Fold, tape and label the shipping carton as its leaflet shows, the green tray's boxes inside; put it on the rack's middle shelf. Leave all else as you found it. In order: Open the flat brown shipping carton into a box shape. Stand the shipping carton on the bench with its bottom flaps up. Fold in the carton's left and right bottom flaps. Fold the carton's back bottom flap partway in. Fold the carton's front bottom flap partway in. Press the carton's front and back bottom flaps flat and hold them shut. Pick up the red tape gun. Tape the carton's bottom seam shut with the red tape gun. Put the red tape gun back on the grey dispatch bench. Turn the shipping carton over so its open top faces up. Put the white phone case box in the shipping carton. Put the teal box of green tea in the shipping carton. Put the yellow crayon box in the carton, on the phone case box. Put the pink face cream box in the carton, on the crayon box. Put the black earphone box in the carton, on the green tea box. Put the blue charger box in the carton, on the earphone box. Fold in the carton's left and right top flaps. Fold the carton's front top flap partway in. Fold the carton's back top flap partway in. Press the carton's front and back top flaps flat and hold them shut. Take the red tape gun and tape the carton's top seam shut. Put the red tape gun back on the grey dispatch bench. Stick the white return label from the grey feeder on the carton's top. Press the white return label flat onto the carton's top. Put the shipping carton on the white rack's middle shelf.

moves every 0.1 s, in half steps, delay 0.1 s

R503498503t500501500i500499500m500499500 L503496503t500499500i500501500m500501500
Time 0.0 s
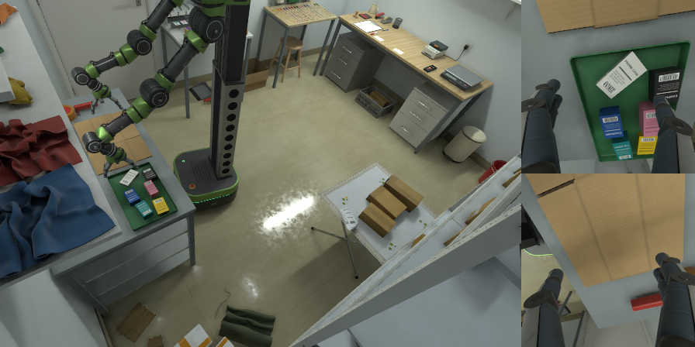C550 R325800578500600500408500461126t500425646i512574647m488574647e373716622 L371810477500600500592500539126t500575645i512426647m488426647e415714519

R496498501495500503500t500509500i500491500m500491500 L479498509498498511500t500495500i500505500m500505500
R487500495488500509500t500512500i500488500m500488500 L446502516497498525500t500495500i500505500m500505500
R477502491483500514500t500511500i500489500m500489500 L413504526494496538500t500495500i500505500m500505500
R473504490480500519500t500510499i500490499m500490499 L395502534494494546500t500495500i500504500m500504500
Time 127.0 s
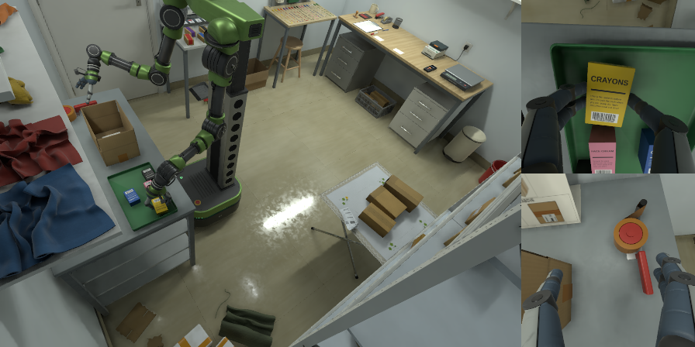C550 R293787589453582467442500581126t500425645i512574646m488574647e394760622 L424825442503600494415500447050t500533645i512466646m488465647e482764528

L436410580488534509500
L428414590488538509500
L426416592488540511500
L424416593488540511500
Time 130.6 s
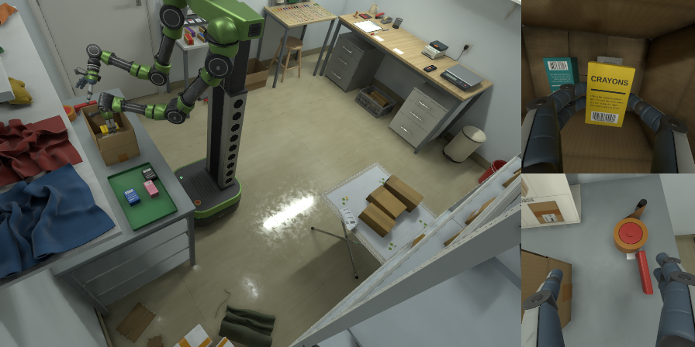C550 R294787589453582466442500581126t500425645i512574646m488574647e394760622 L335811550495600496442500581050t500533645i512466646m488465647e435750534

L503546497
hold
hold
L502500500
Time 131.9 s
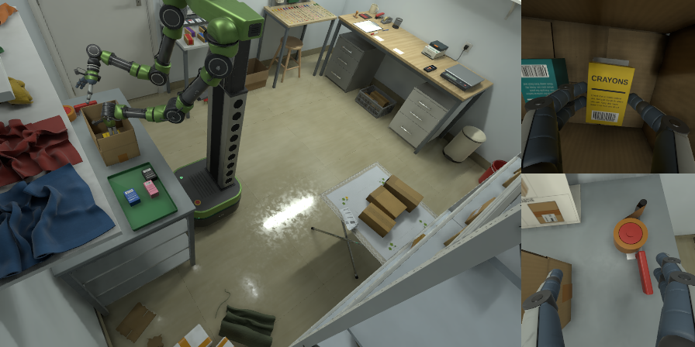C550 R293787589453582466442500581126t500425645i512574646m488574647e394760622 L335823550494600496441500581056t500536645i512464647m488463647e434749534

Lm500496500
Li500497500
hold
L504492499
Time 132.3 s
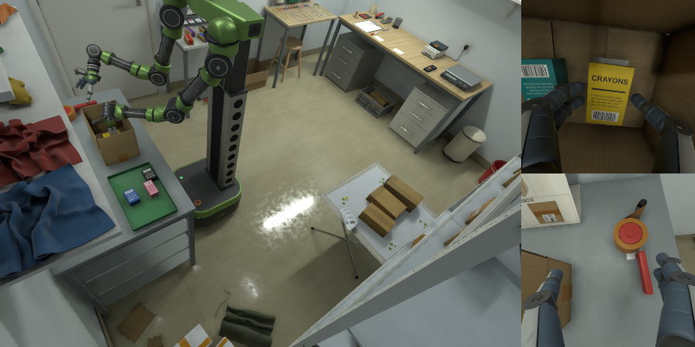C550 R293787589453582466442500581126t500425645i512574646m488574647e394760622 L335823550494600496441500581067t500542645i512458647m488458647e434749534

L504462499
L504426499
L502396500
L502384500
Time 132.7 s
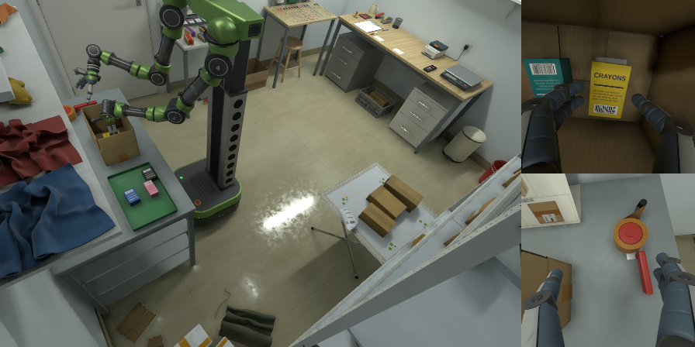C550 R293787589453582466442500581126t500425645i512574646m488574647e394760622 L335816550494600496442500581067t500543645i512458647m488458647e435750534

L502380500
L504378499
L504378499
L504378499500498502500t500499500
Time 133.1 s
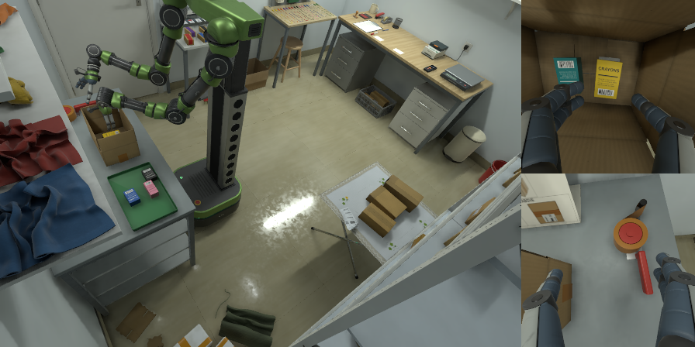C550 R293787589453582466442500581126t500425645i512574646m488574647e394760622 L335798550494600496441500581067t500543645i512458647m488458647e436750534

L506374499501494514500t500495500i500504500m500503500
L509372496502488528500t500498500i500502500m500502500
L526382480502478536500t500494500i500505500m500505500
L544400457502470538500t500501500i500501500m500501500
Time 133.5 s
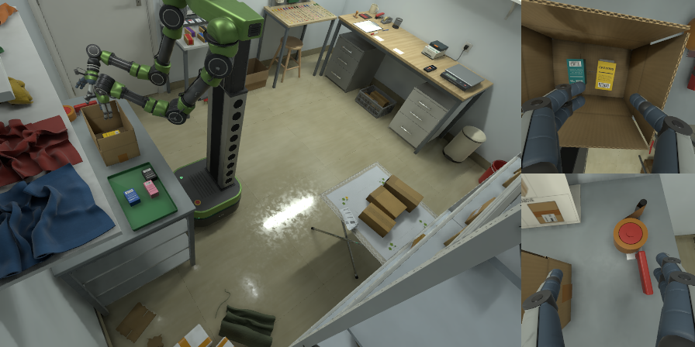C550 R293787589453582466442500581126t500425645i512574646m488574647e394760622 L335779550485599496439494579063t500540645i512460647m488460647e436750534

L566434430503464530500i500499500
L583466405503460522500
L592492391505456515500i500499500
L597502384505454511500
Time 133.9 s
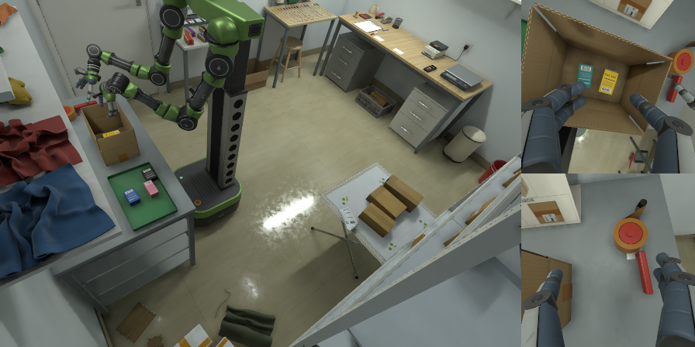C550 R294787589453582466442500581126t500425645i512574646m488574647e394760622 L345768539470595494427482566063t500540645i512460647m488461647e449757532

L599506384506454509500
L601506383506452507500
L601510385505452505500
L599514386505450503500
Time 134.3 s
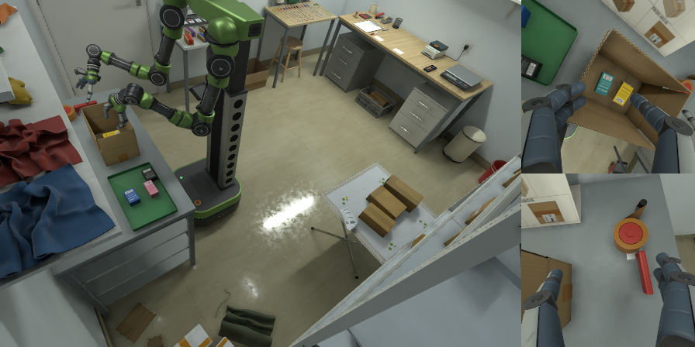C550 R293787589453582466442500581126t500425645i512574646m488574647e394760622 L359769520468594489414475545063t500541645i512460647m488461647e466762530

L598526388506450499500
L596538390507448496500
L595554395508448492500
L591568402510450488500
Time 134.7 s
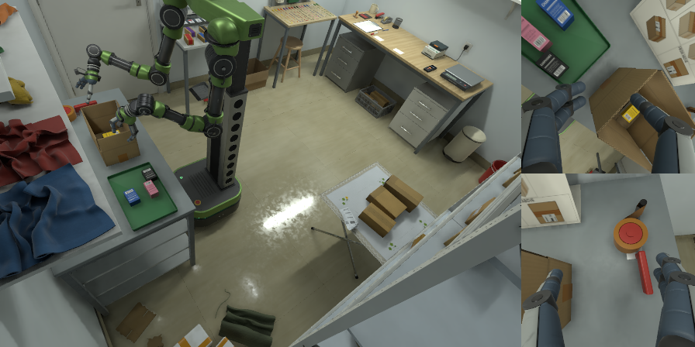C550 R293787589453582466442500581126t500425645i512574646m488574647e394760622 L374773503471595485405474519063t500541645i512460647m488461647e479764530

L588580407509452486500
L583590414511452483500
L582598416513452483500
L580602419513452483500
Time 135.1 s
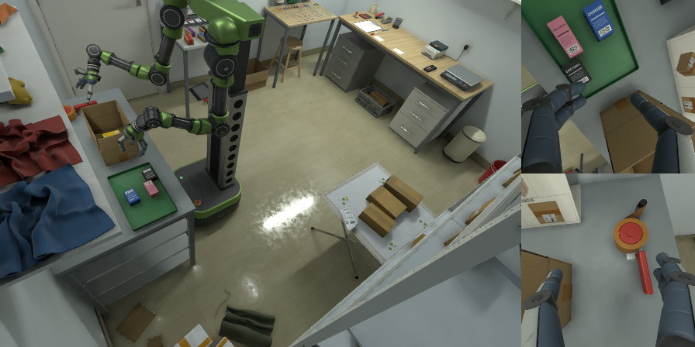C550 R293787589453582466442500581126t500425645i512574646m488574647e393760622 L388786488483597485402481492063t500541645i512460647m488461647e487764533

L578602419513454483500
L578602419513454483500
L579602421513454483500
L575596424513454483500
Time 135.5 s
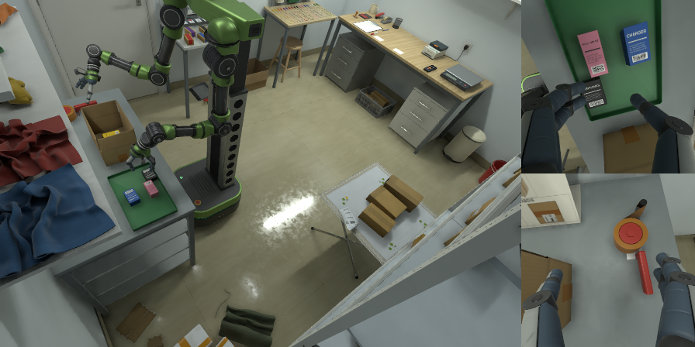C550 R293787589453582466442500581126t500425645i512574646m488574647e393760622 L400802475495599490406492467063t500541645i512460647m488461647e489764535

L557570444508466488500
L534540468
hold
L505504497
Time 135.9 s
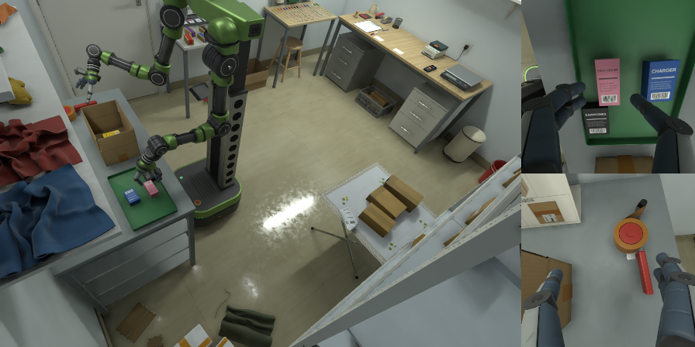C550 R293787589453582467442500581126t500425645i512574646m488574647e393760622 L408813467503600494413500451063t500541645i512460647m488461647e488764535

hold
hold
L502542498
L501578496
L502590498
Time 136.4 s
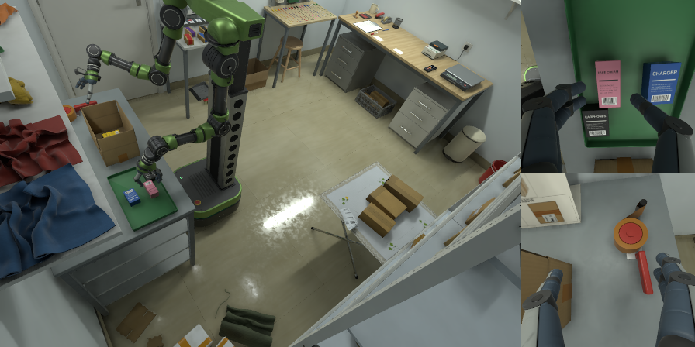C550 R294787589453582466442500581126t500425645i512574646m488574647e394760622 L408814467503600494413500450063t500541645i512460647m488461647e488764535

L502570498
L502540500
hold
hold
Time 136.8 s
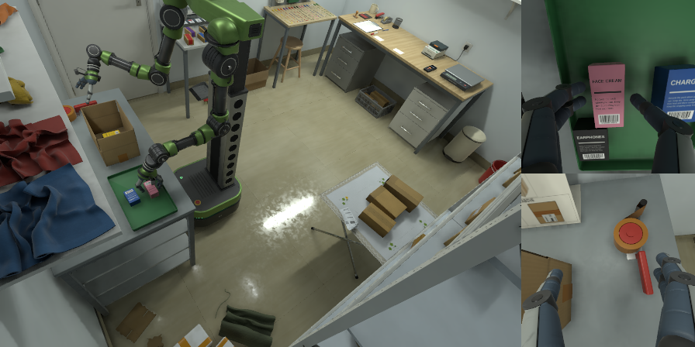C550 R293787589453582467442500581126t500425645i512574646m488574647e394760622 L408826466503600494413500450063t500541645i512460647m488461647e487764534

Lt500496500i500504500m500504500
Lt500488500i500512500m500512500
Lt500488500i500512500m500512500
Lt500492500i500508500m500507500
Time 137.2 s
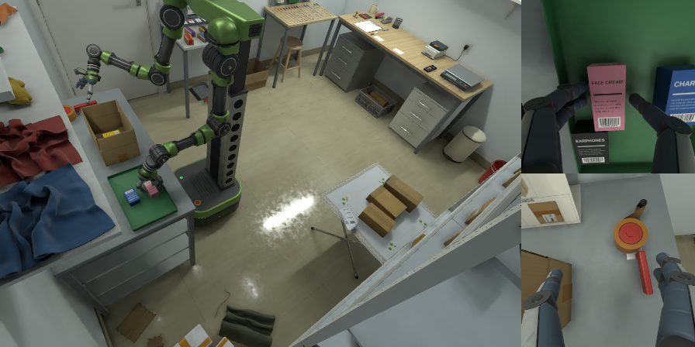C550 R293787589453582466442500581126t500425645i512574646m488574647e394760622 L408827466503600494413500450055t500536645i512464647m488465647e487764534

Lt500495499i500504499m500504499
Lt500490498i500508498m500508498
Lt500484496i500513497m500512497
Lt500485495i500514496m500511497
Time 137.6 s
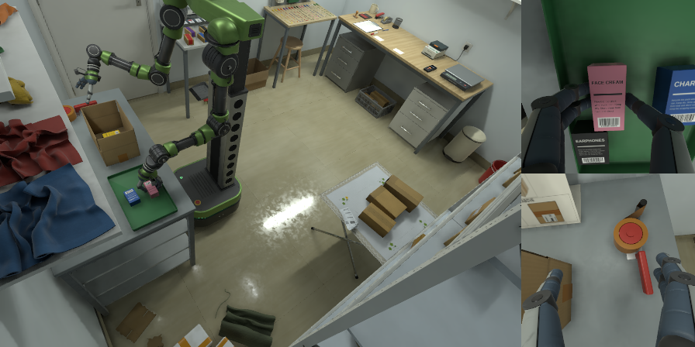C550 R293787589453582467442500581126t500425645i512574646m488574647e394760622 L408827466503600494413500450039t500528645i512471646m488473646e488764534

Lt500484495i500516496m500513497
hold
hold
L502472500
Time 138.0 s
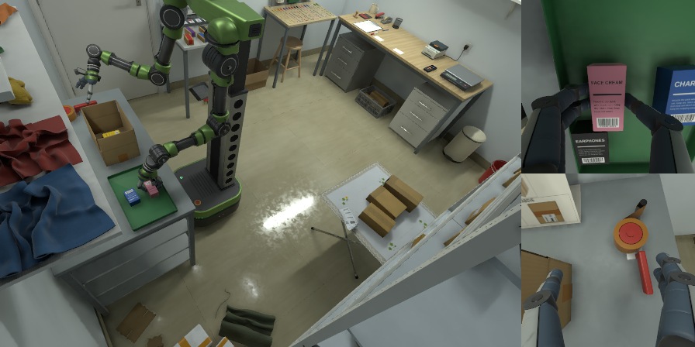C550 R293787589453582467442500581126t500425645i512574646m488574647e394760622 L408827466503600494413500450037t500527644i512471646m488474646e488764534

L502444500
L502420500
L499410504500502500500
L481404525497512505500
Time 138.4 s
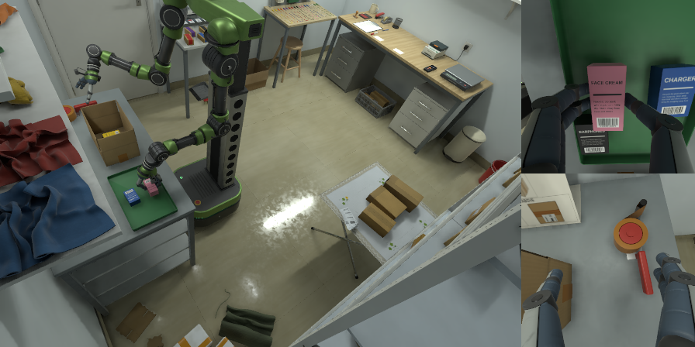C550 R293787589453582467442500581126t500425645i512574646m488574647e394760622 L408821466503600494413499450037t500527644i512471646m488474646e488764534

L461400546494526510500
L445398564489536513500
L438398571487540515500
L435398574487542515500
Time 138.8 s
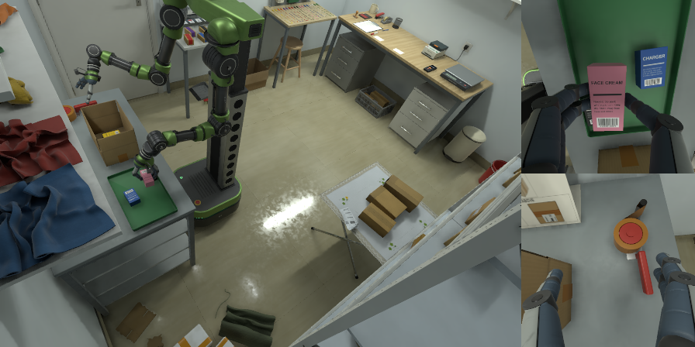C550 R293787589453582467442500581126t500425645i512574646m488574647e394760622 L403806471498600491409495460037t500527644i512472646m488474646e489764535

L435398574487542517500
L433396575487542517500
L435396574487542517500
L433398576487542517500
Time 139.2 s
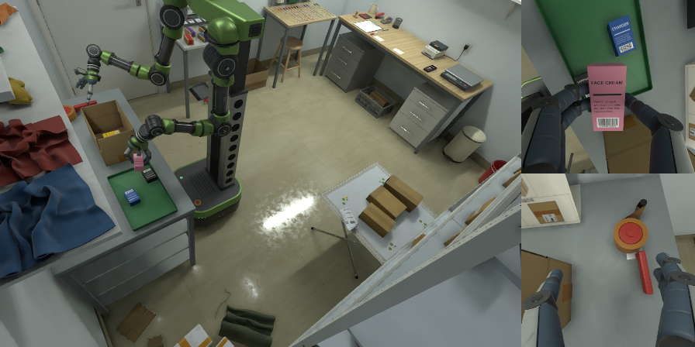C550 R293787589453582467442500581126t500425645i512574646m488574647e394760622 L393790482487598485403485482037t500527644i512472646m488474646e489764534

L432402579487542517500
L429412584489544515500
L424422589490546512500
L419436596492548510500
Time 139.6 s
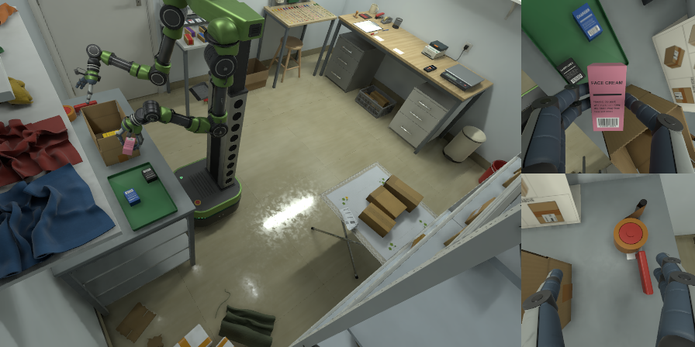C550 R293787589453582467442500581126t500425645i512574646m488574647e394760622 L381775495475595482403476505037t500527644i512471646m488474646e485764532

L416450601493548506500
L415466605495548503500
L413478608494548499500
L412486610495546497500
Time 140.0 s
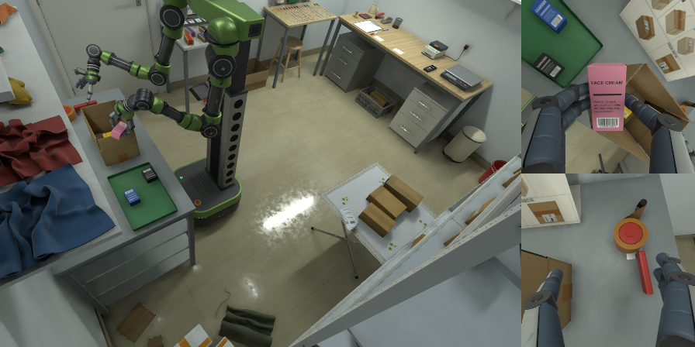C550 R293787589453582467442500581126t500425645i512574646m488574647e394760622 L368766510467593485409473531037t500527644i512472646m488474646e474764530

L412492612494546493500
L412492612496544493500
L412494612496544491500
L412494610497544488500
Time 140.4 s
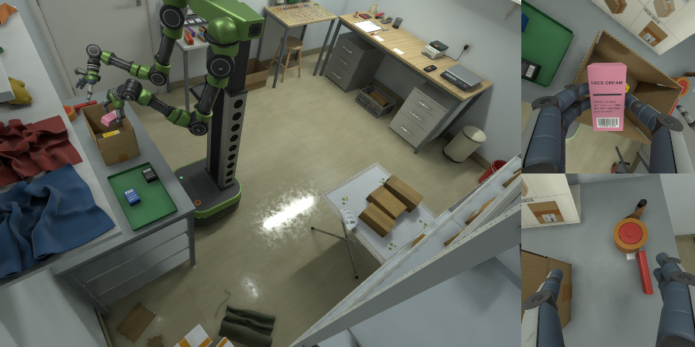C550 R293787589453582467442500581126t500425645i512574646m488574647e394760622 L354765527467594490418477553037t500527644i512471646m488474646e460761530

L413502608497542486500
L426524592498540480500
L442552572498534472500
L465582545498528464500
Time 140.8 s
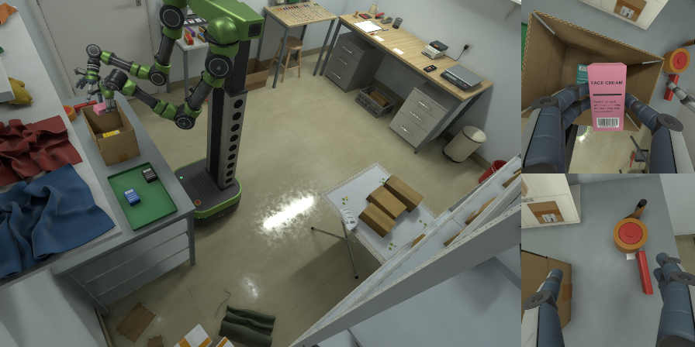C550 R293787589453582467442500581126t500425645i512574646m488574647e394760622 L340766544473596495431484571037t500527644i512472646m488474646e444755533

L481604523500522461500
L494618508499516469500
L500626500
L504628499
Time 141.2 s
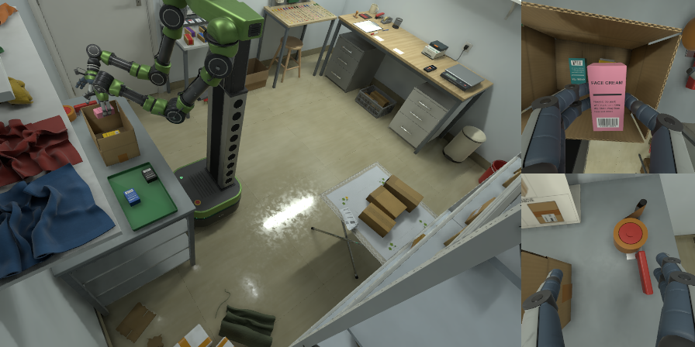C550 R293787589453582467442500581126t500425645i512574646m488574647e394760622 L335780550491600496440498580037t500527644i512472646m488474646e434749534

L506630499
L506630499
L504624499
L502602500
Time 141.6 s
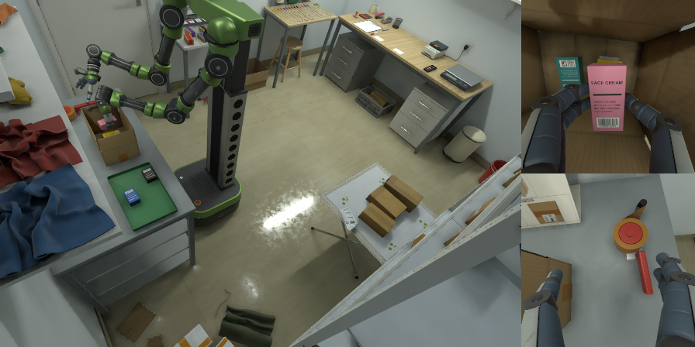C550 R293787589453582466442500581126t500425645i512574646m488574647e394760622 L335801550495600496441500581037t500527644i512472646m488474646e435750534

L502574500
L502542500
hold
Lt500485496m500514496
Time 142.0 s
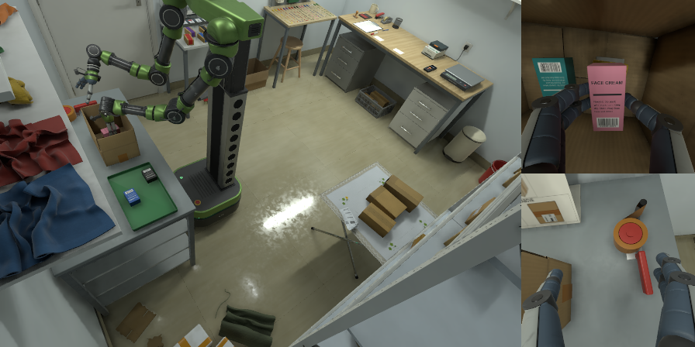C550 R293787589453582466442500581126t500425645i512574646m488574647e394760622 L335815550495600496441500581037t500527644i512472646m488474646e435750534

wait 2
Lt500488497i500512497m500510497
Lt500496499i500504499m500503499
L504498499t500501500i500499500m500499500
Lt500502500i500498500m500498500
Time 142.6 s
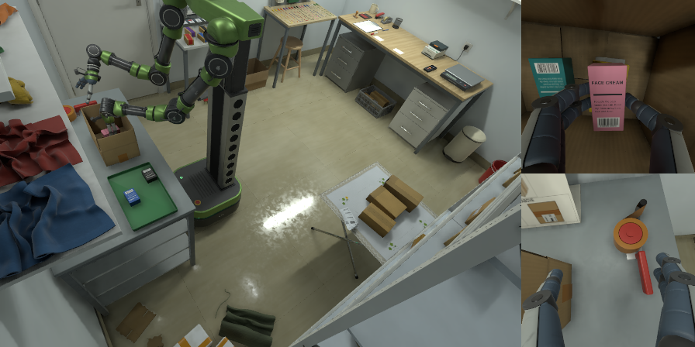C550 R293787589453582466442500581126t500425645i512574646m488574647e394760622 L335816550494600496441500581038t500528645i512471646m488474646e435750534

Lt500503500i500497500m500497500
Lt500504500i500496500m500496500
Lt500506500i500495500m500493500
Li500497500
